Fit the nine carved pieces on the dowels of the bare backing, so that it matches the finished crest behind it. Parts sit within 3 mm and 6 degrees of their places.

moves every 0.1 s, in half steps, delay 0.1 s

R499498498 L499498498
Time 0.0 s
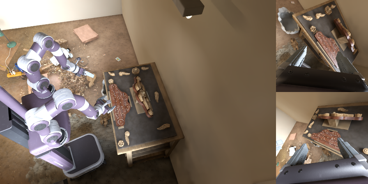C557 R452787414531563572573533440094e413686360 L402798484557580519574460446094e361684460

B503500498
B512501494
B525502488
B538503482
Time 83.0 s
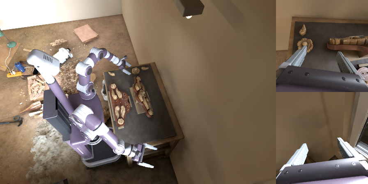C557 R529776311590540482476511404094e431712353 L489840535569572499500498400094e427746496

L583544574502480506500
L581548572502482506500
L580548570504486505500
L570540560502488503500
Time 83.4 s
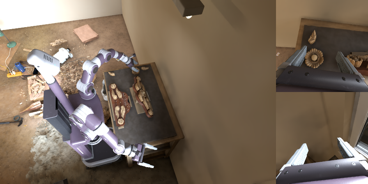C557 R529776311590540482476510404094e431712353 L506849551564576507513498401094e439759504

L557530548502490503500
L539518534
L522510521503496500500
L510504510
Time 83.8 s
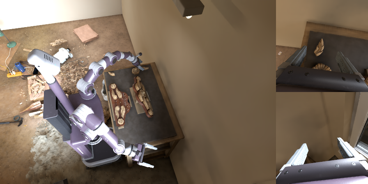C557 R529776311590540482476510404094e430712353 L519857562561578511519499402094e448775510

hold
hold
hold
hold
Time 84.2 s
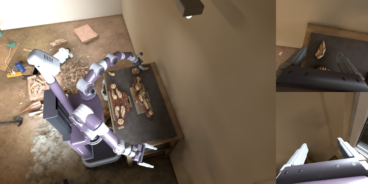C557 R529776311590540482476510404094e430712353 L520857563561578512520500402094e448776510

hold
hold
L496498498
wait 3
L507506500502502499471
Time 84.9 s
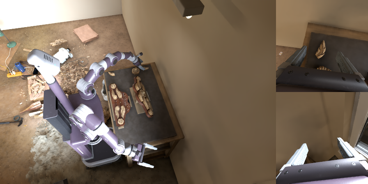C557 R529776311590540482476510404094e430712353 L520857563561578513520500402094e448776510

L518516502500502497500
L524528502499502498500
L522534504499502498500
L513534501502502499500
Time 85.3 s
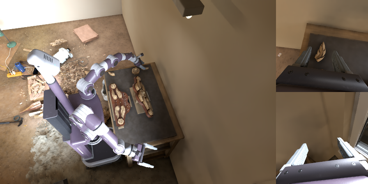C557 R529776311590540482476510404094e430712353 L523861564562578512519500402065e450782510

L504528499
L499516498
L499506498
hold
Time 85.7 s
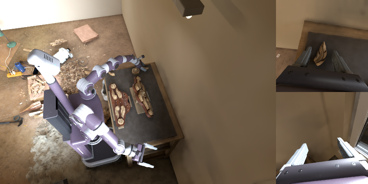C557 R529776311590540482476510404094e430712353 L525867564562578511518500402065e450790510

L499500498
L499498498500500500460
L499498498500500500460
L499496498500500500460
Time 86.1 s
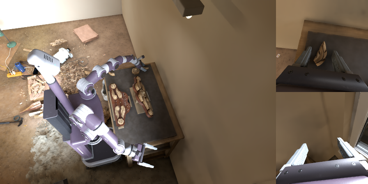C557 R529776311590540482476510404094e430712353 L525868564562578511518500402043e450791510

L499496498500500500469
hold
hold
L497484500
L498466497
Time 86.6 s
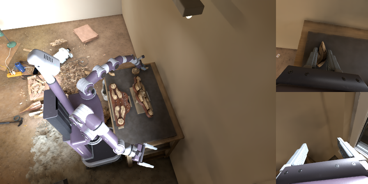C557 R529776311590540482476510404094e430712353 L525868564562578511518500402030e450790510

L495442489498494497500
L488424477493488493500
L474418447487478492500
L459424419481470491500
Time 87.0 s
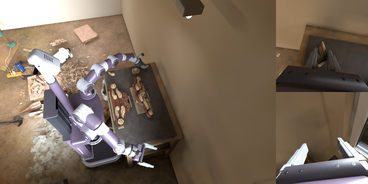C557 R529776311590540482475510404094e430712353 L524855561564576513524496403030e449771507

L450428403477462492500
L446432398474456491500
L449438401472452495500
L448442404473450500500
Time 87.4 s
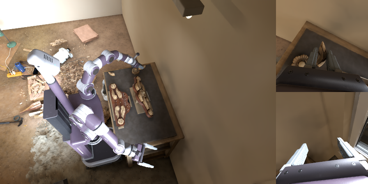C557 R529776311590540481475510404094e430712353 L515842544565574520547482414030e443753495

L450450410475448503500
L450458413477446506500
L450464413480446510500
L448470414484444512500
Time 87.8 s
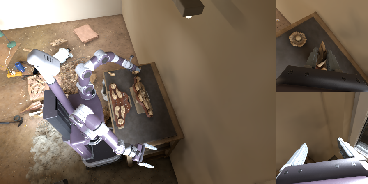C557 R529776311590540481475510404094e431713353 L503830523553579531578469446030e435732474

L448480417489444515500
L446488415492446520500
L443492410496446522500
L441496407502444523500
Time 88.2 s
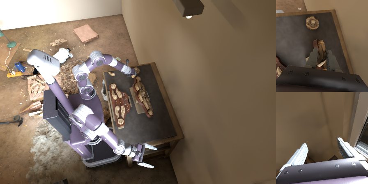C557 R529776311590540482475510404094e430712353 L493826506528586542596477483030e433724461

L439498406508446524500
L438500404513450525500
L448506421514462522500
L462514441512472516500
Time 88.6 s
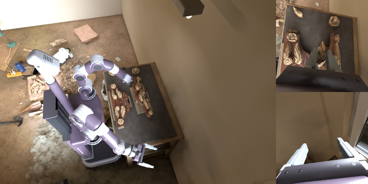C557 R529776311590540482475510404094e430712353 L480825486497584554598492518030e438725450

L469520453509478513500e539520472
L470524455511478512500
L478556466509484509500
L489598481504492505500
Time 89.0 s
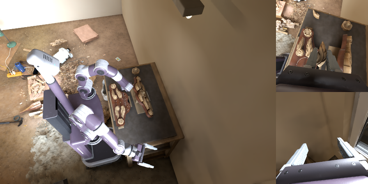C557 R529776311590540482476510404094e431712353 L475829477481579558595499532030e444728446

L495608494
L499592498
L498566501
L497540500
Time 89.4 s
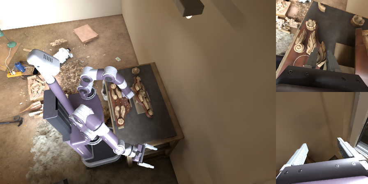C557 R529776311590540482476511404094e431712353 L473848475477577559593501536030e456742443

L497518500
L498506501
Le526492496
Le526492496
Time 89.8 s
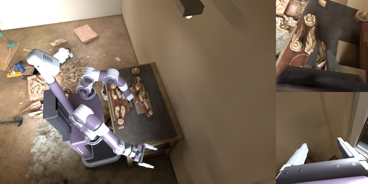C557 R529776311590540482476511404094e431712353 L473854475478578559594501535030e458746443

Le526492496
Le526492496
Le526492496
L498498501e526492496
Le528492497
Le523494498
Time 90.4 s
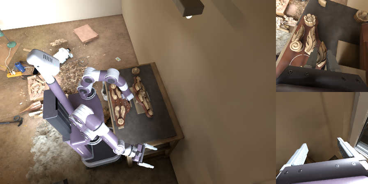C557 R529776311590540482476511404094e431712353 L473854475477578559594501535030e459746443

hold
hold
L498506501
L498514501
L500518500500502500500
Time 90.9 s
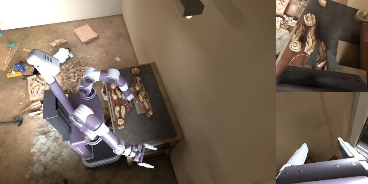C557 R529776311590540482476511404094e431712353 L473856475477578559594501535030e460747443

L500516500
L499512498
L497508500
hold
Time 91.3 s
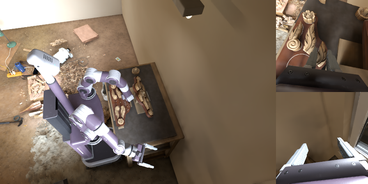C557 R529776311590540482476511404094e431712353 L473858474478578559594501534030e461749443

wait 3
L498500501
L497502502
L497504502
L498504501
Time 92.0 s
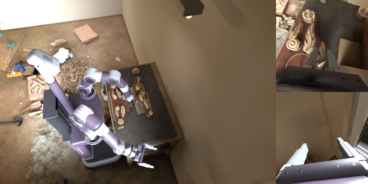C557 R529776311590540482476511404094e431712353 L473859475478578559594501534030e461750443

L498504501
L498504501
L498506501
L498508501
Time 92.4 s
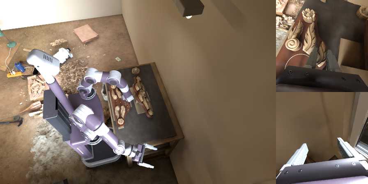C557 R529776311590540482476511404094e431712353 L473860475478578559594501534030e462751443

L497510500
L497510500
L498508501
hold
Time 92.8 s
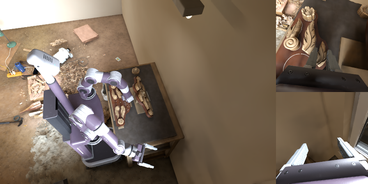C557 R529776311590540482476511404094e431712353 L473862475478578559594501534030e462753442

L498498501500500500500
hold
hold
hold
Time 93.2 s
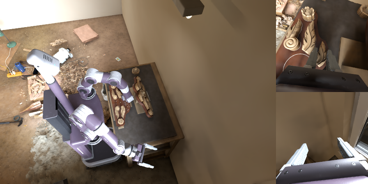C557 R529776311590540482476511404094e431712353 L473862475478577559594501534030e462753442

hold
hold
L498500501499500498510
L497500500499500498506
hold
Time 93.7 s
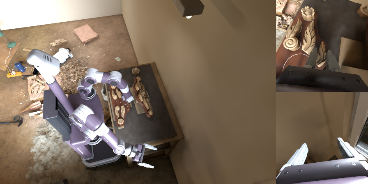C557 R529776311590540482476511404094e431712353 L473862475478578559594500534036e462752443

hold
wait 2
L498486501
L498470501
L498448501
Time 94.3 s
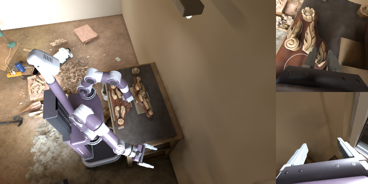C557 R529776311590540482476511404094e431712353 L473859475478578559594500534036e461750443

L496430505500498500500
L484422526500490500500
L473426554499480498520
L458452582497472500500
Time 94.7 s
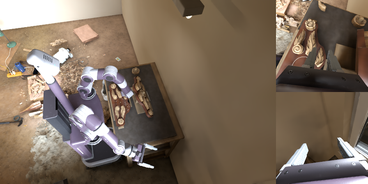C557 R529776310590540482476511404094e431712353 L471844480475579557591500540037e454738448

L451478599497468500500
L445494609499462498500
L444500607498460497500
L444510604498460497500
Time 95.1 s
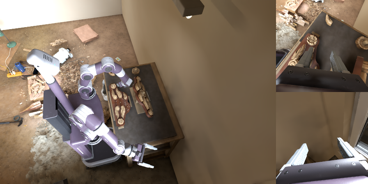C557 R529776311590540482476511404094e431712353 L462842498464580548580500560056e451735459

L446518603498458497500
L448530602499460496500
L450538598499462496500
L451542599499466498500
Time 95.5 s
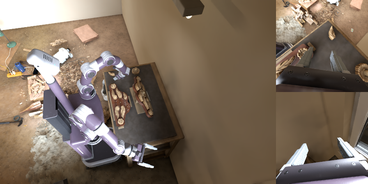C557 R529776311590540482476511404094e431712353 L451847519455583534559500580056e448739478

L451542597499470498500
L456538583500476497500
L465530567500484497500
L477518546502490499500
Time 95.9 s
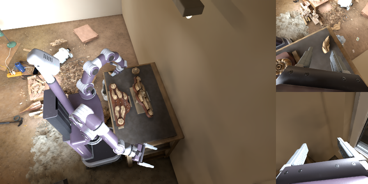C557 R529776311590540482476510404094e431712353 L441856539450584522541501591056e444750497

L485510528
L493504510
L497500502
L497498500500500500500
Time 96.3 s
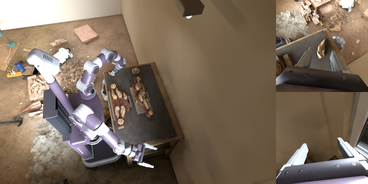C557 R529776311590540482476510404094e431712353 L439857543450584521539500592056e443753500

hold
hold
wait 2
L500500497
hold
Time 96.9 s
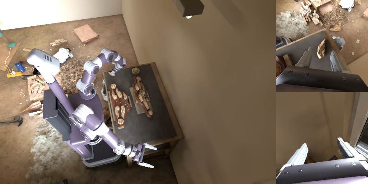C557 R529776311590540482476510404094e431712353 L439857543449584521539500592056e443753500

hold
hold
L491506501500498500500
L481516504
L476530505502496499500
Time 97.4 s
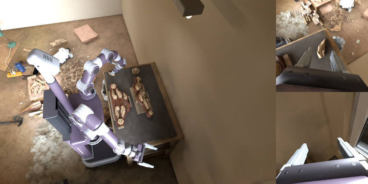C557 R529776311590540482476510404094e431712353 L438858543449584520538500593056e443754501

L479538505
L485536503
L493528500
L499516498
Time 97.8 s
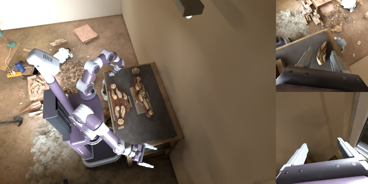C557 R529776311590540482476510404094e431712353 L435865544449584520536500593056e442758503

L500506500
hold
L499500498
L499498498500500500460
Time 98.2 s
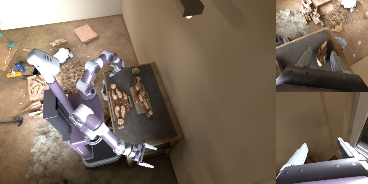C557 R529776311590540482476510404094e431712353 L435868544449584520536500593056e443761504

L499498498500500500460
L499498498500500500460
L499498498500500500490
L499498498500500500490
L499498498500500500490
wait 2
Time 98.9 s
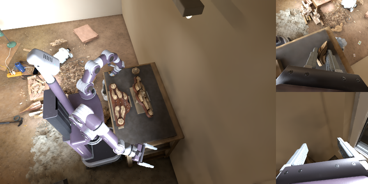C557 R529776311590540482476510404094e431712353 L435868544449584520536500593030e443761504

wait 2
L499486498
L499470498499498498500
L502448489499492496500
L507436473498482494500
L524442438497468490500
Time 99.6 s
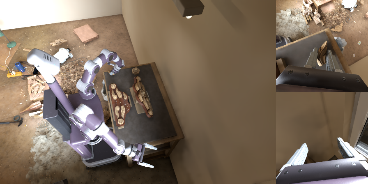C557 R529776311590540482476510404094e431712353 L435862543450585519534500594030e442756502

L539458403494456485500
L545468391494450485500
L545472394492446486500
L541474399492446486500
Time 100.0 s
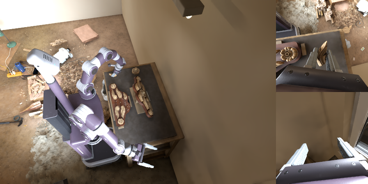C557 R529776311590540482475510404094e431712353 L444852524456590502503499600030e442743493

L538476406492446489500
L536478410491444491500
L535480415491444491500
L535484418491444494500
